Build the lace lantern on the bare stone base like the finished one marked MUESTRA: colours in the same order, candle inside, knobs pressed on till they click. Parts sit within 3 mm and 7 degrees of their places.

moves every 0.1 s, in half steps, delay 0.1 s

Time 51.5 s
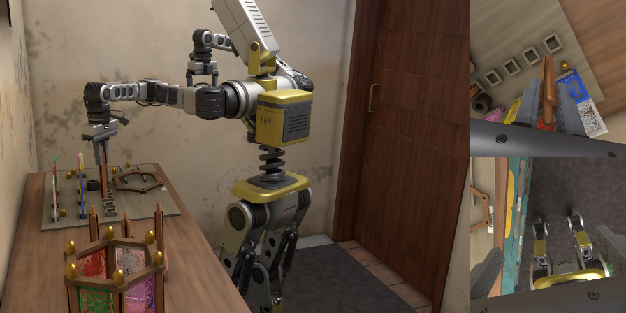C518 R470580692500600500573500568110e525540736 L401615579501600500465501406018e421569647

L523494394500476500500
L524494396499476499500
L524494396497476500500
L523494397499476501500
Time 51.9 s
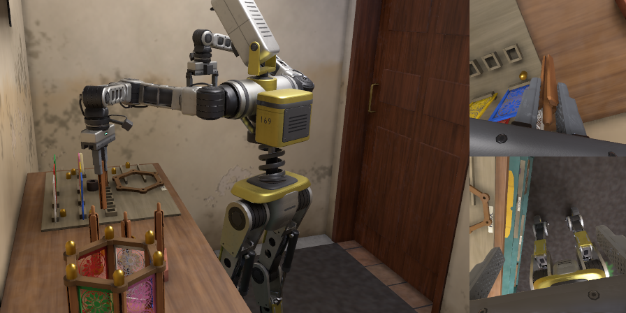C518 R470580692500600500573500568110e525540736 L406614558501600500481501402018e411567626

L522494396500476500500
L523494394500478500500
L524494396497478500500
L524496396497476500500
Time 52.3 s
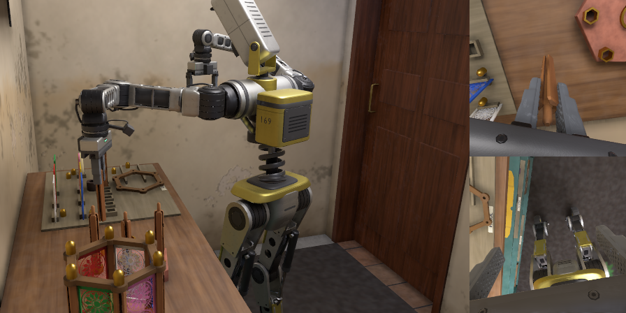C518 R470580692500600500573500569110e525540736 L412612532501600501501501400018e407565603

L522498399499476501500
L520502406499478501500
L515510435500486500500
L508516465500492500500
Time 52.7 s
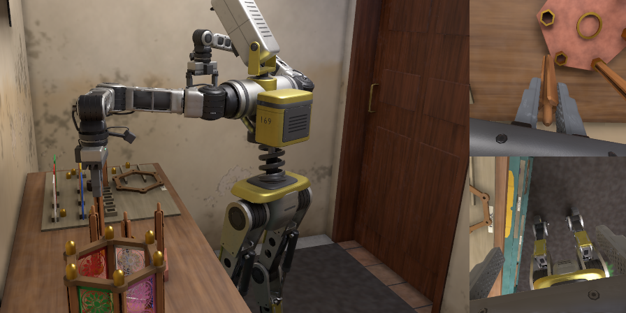C518 R470580692500600500573500569110e525540736 L416613512501600501516501401018e409564584

L502512487
L500504497
hold
hold
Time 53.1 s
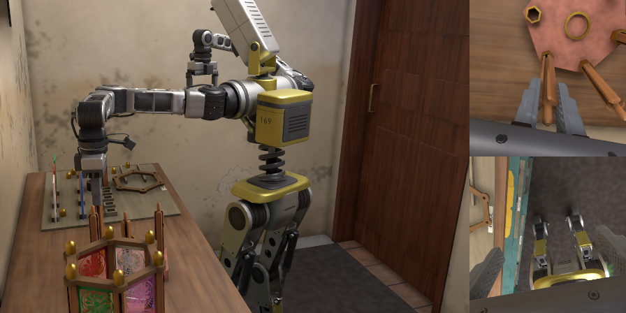C518 R470580692500600500573500568110e525540736 L417615511501600500518500402018e410565582

L496508501
L494518500
L494524500
L499526499
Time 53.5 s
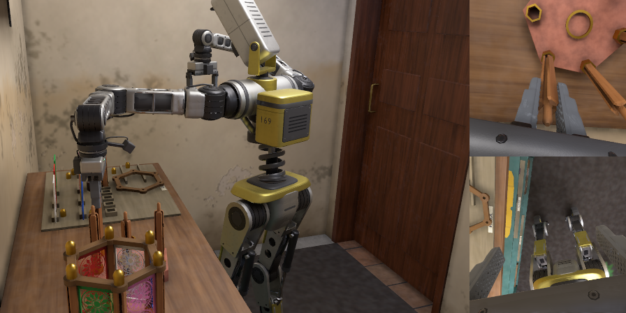C518 R470580692500600500573500568110e525540736 L416618511501600500517500402018e410565582

L500524500
L500522500499500501500
L500512500
hold
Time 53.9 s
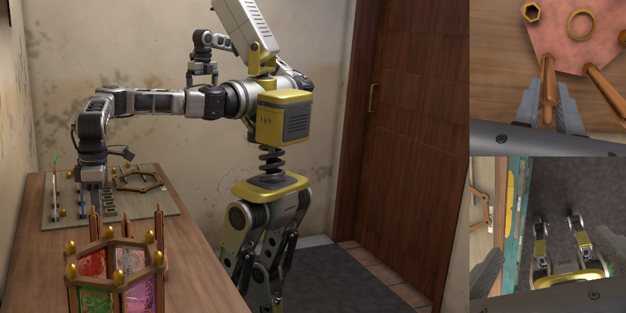C518 R470580692500600500573500568110e525540736 L416622511501600500517500402018e409565582

hold
L499504499500500500517
hold
hold
hold
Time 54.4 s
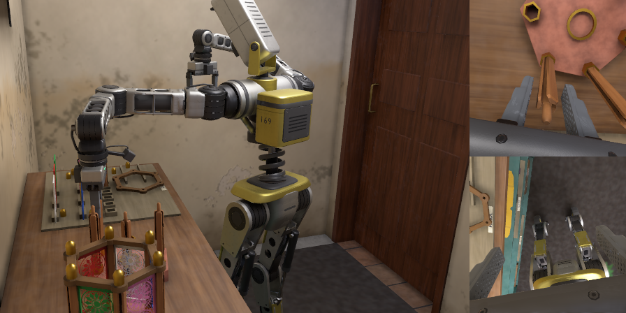C518 R470580692500600500573500569110e525540736 L416622511501600500517500402035e409566582

L501496501
L500482500
L499464501
L499434501
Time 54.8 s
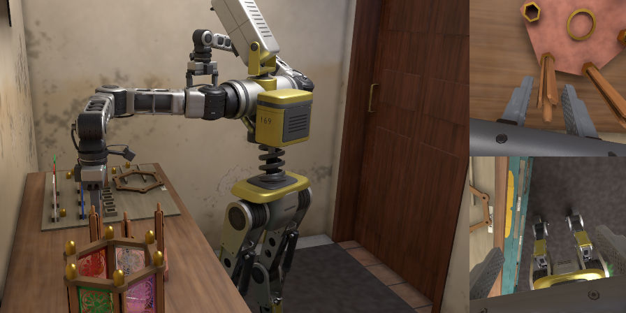C518 R470580692500600500573500568110e525540736 L416620511501600500517500402035e409565582

L500414506
L495422524500504500500
L489444546500510500505e492474541
L483472575500516500500e492454575
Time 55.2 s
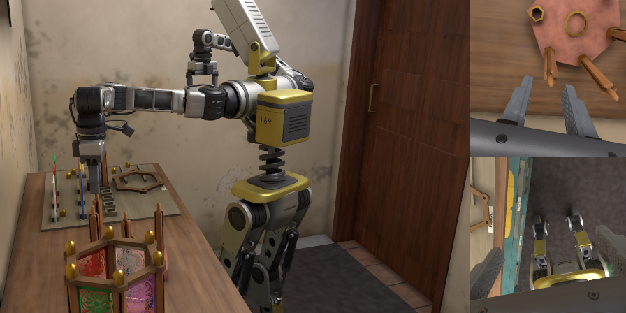C518 R470579692500600500573500568110e525540736 L415603514501600500515499401035e409561587

L479492596500520500500
L476500604500522500500
L474506606501522499500
L474508606501522499500
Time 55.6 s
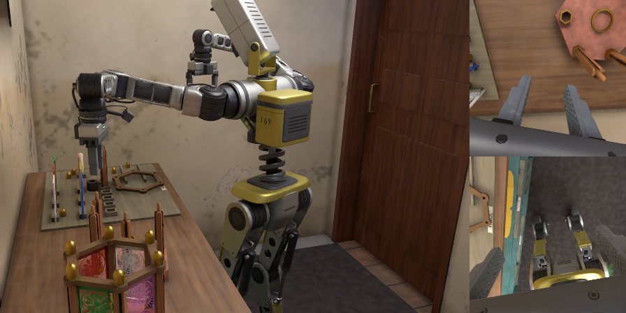C518 R470580692500600500573500568110e525540736 L410601535500600499500499400040e408557610

L477506606501520499500
L477506606501520499500
L474506606500522500500
L474506606501522501500
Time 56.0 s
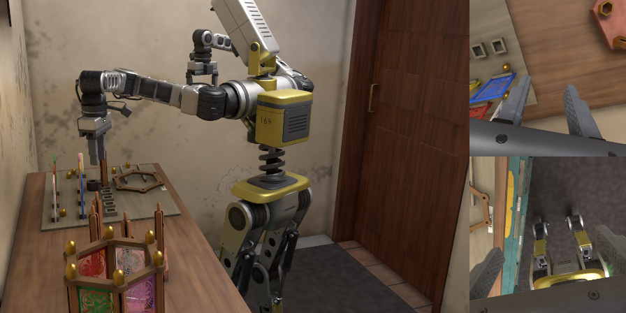C518 R470580692500600500573500568110e525540736 L405603559500600499484499401040e414559633

L476506604503522500500
L476506604501522499500e555488580
L474506606500520500500e562486579
L474504606500520500500e562498570
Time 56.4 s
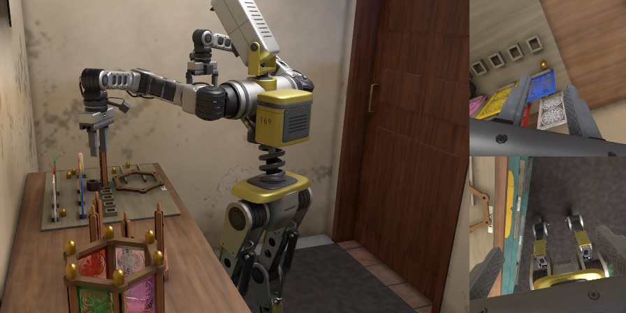C518 R470580692500600500573500569110e525540736 L399604582500600499467500406040e426559651

L476504604500522500500
L476506604501522501500
L476506604503522500500
L476504604501522499500
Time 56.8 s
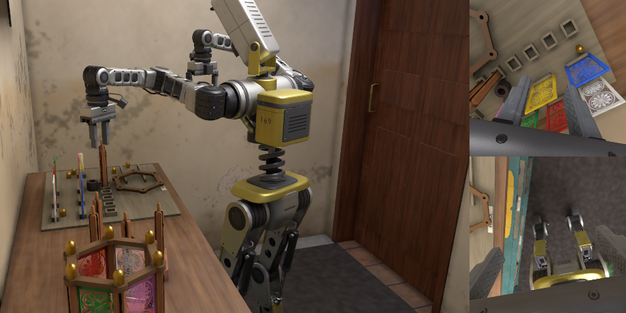C518 R470580692500600500573500568110e525540736 L393606609500600500450500413040e439561663

L474506606500522500500
L474508603501520501500
L477510594501518501500
L483518566500514500500
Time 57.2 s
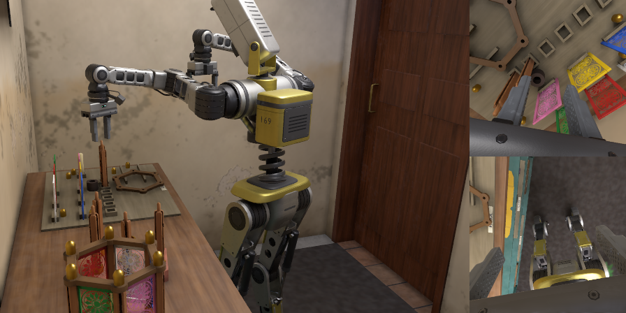C518 R470580692500600500573500568110e525540736 L388607631500600499437499422040e448563669

L492524535500508500500e510498504
L496516513
hold
L500500500
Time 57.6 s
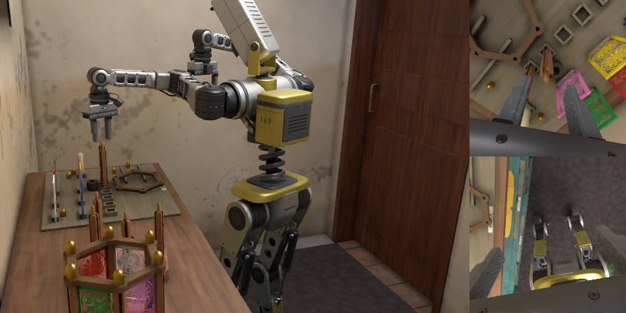C518 R470580692500600500573500569110e525540736 L386610636500600499435499424040e450563670

hold
L500502500
L501510501501500499500
L501524501e500500500
L500542500e500504500
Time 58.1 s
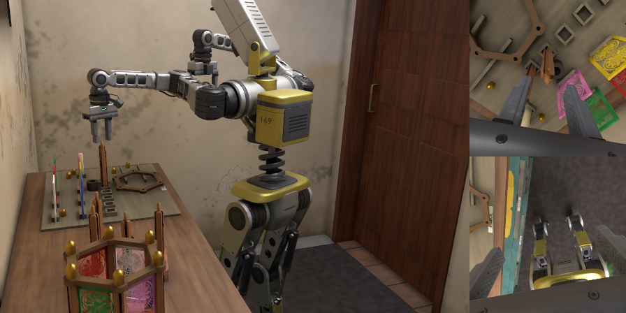C518 R470580692500600500573500568110e525540736 L387613636500600500435500424040e450564670

L500554500
L500556500
L500550500
L501540499
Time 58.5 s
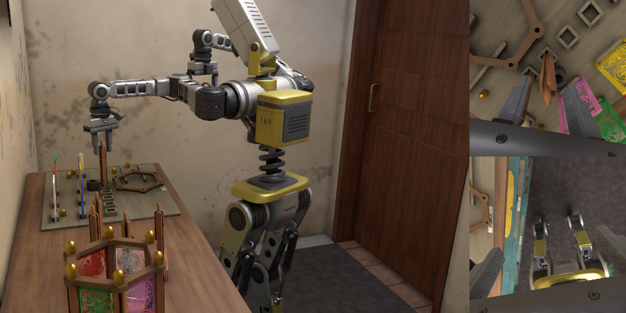C518 R470580692500600500573500568110e525540736 L387625636500600500435500424040e450568670

L500526500e501504501
L501512501e500494500
hold
hold
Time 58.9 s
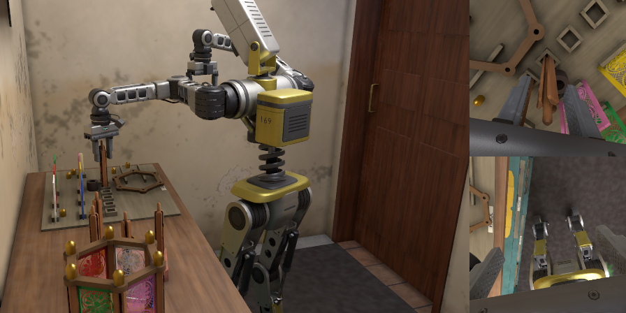C518 R470580692500600500573500569110e525540736 L387628636500600500435500424040e450569670

L500500500500500500460
hold
hold
hold
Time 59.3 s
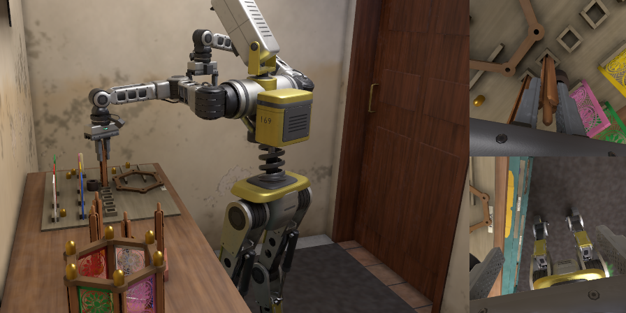C518 R470580692500600500573500568110e525540736 L387628636500600500435500424018e450569670

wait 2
L500484500e500502500
L501466496e500498500
L510452482500496500500e499480499
L519448462500492500500
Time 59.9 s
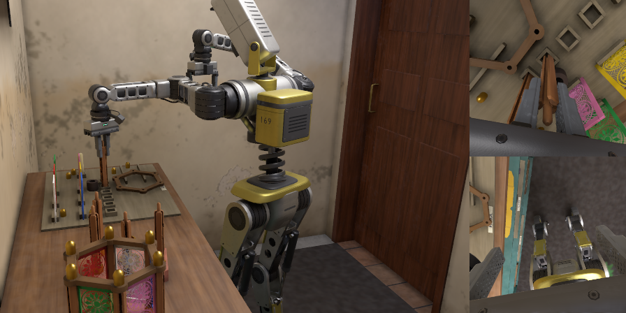C518 R470580692500600500573500568110e525540736 L388620634500600500436500423018e450567670

L534462437500486500500
L545482417500482500500
L551492409500482500500
L552496408499480499500
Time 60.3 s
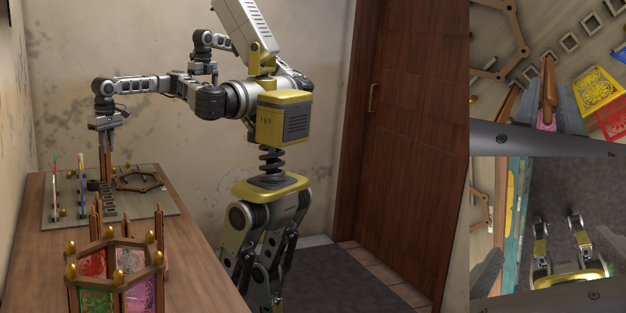C518 R470580692500600500573500569110e525540736 L397616618499600501445500416018e447564669

L552496408499480499500
L550496407499480499500
L550496407499480499500
L551496409500480500500
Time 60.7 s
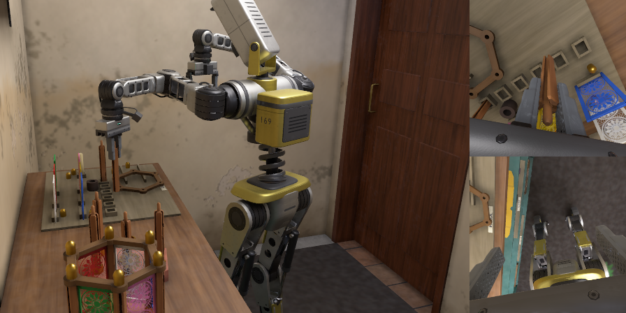C518 R470580692500600500573500568110e525540736 L410615595500600501461501408018e438563663

L551496409500480500500
L551496406499480499500
L551496406499482499500
L550496407500482500500e435482413
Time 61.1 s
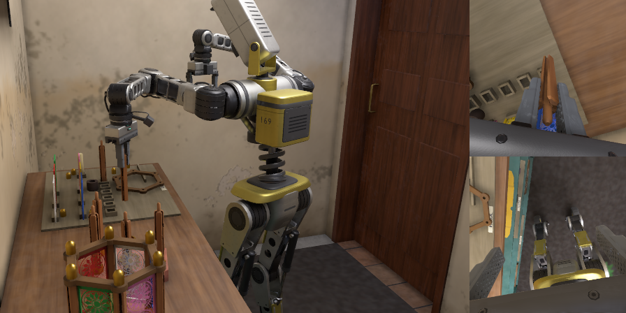C518 R470580692500600500573500568110e525540736 L421615574500600501475501403018e423560648

L550494407500480500500e441478404
L551496409499480499500e449484399
L551496409499480499500e457494392
L550496407499480501500
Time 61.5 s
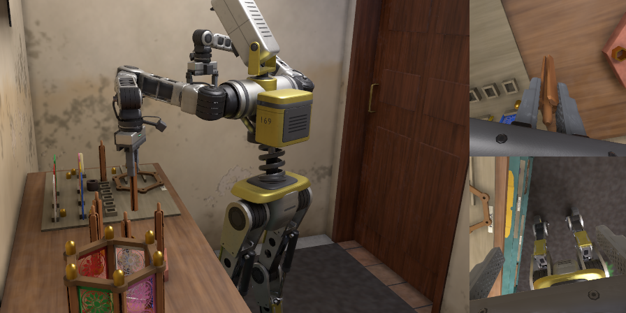C518 R470580692500600500573500568110e525540736 L432614554500600501490501400018e411557625

L551496406499480501500
L551496406499480499500
L550496407499480499500
L551496409500480500500
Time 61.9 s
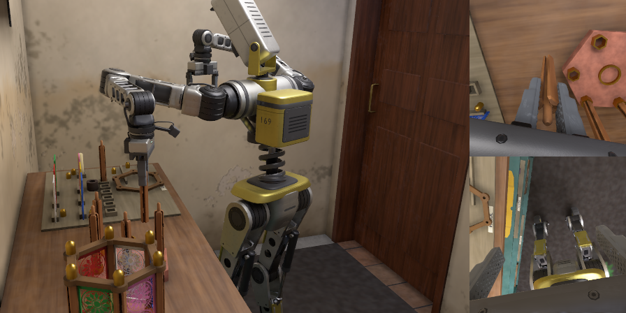C518 R470580692500600500573500568110e525540736 L444613533500600501505501400018e408556598

L550498410499480501500
L545502417497482500500
L532512444499488499500
L516518471500494500500
